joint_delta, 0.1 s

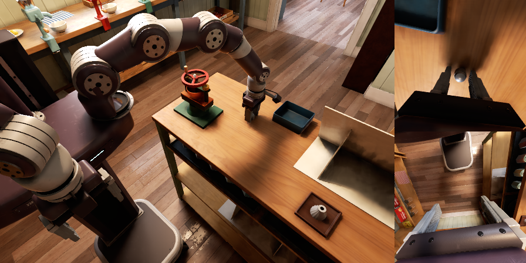R joints -38 4 19 122 0 34 38, 286 -9 265, 0 0 -100, 0 100 0, 94. L joints 66 72 15 54 -1 38 112, 270 658 14, 0 1 -100, -4 -100 -1, 42. Torso joints 860. Base. Camera 579 22 693, -48 46 -75, 75 66 -7

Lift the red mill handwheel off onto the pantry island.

R500500500500500499500500 L501479504515500502499500
